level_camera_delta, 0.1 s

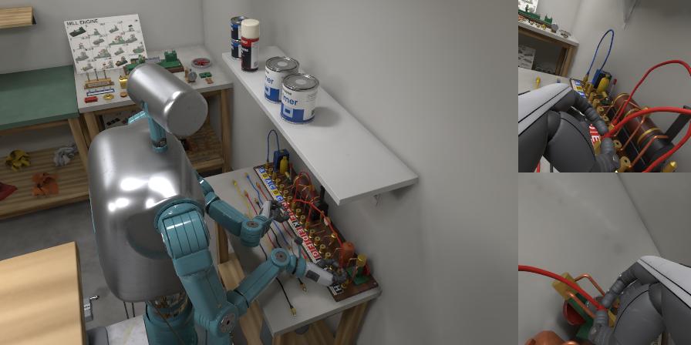R 308 1072 779, 83 26 50, 51 6 -86, 0, tips 18 36 106, 19 56 108, 6 45 63. L 132 1014 977, 84 42 34, 38 0 -93, 0, tips 17 -36 107, 19 -56 108, 7 -45 63. Base. Camera 1131, 2 65 76, 100 -3 0

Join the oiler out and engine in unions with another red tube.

R500498500500500500501t501507496i502493496m500500500 L500500500t501496499i501505497m500500500 B500500500
